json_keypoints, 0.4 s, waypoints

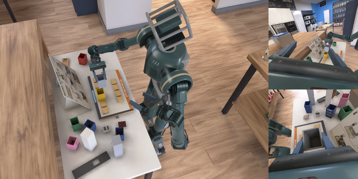R 426 -141 201, -2 75 -67, 100 2 0, 53. L 305 288 507, 57 -82 -7, -76 -50 -43, 110. Base. Camera 538 868 1411, -20 -57 -80, -95 31 2
{"right": {"points": [428.1, -230.7, 280.8, 389.5, -142.0, 200.9, 462.6, -140.3, 200.9]}, "left": {"points": [236.3, 386.0, 515.5, 256.1, 255.8, 479.5, 354.5, 320.4, 534.8]}, "base": [0.0, 0.0, 0.000]}

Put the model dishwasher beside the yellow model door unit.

{"right": {"points": [448.4, -277.2, 240.5, 416.3, -187.9, 160.4, 480.1, -187.8, 160.3]}, "left": {"points": [236.2, 386.0, 515.6, 256.1, 255.8, 479.6, 354.4, 320.5, 534.8]}, "base": [0.0, 0.1, 0.000]}
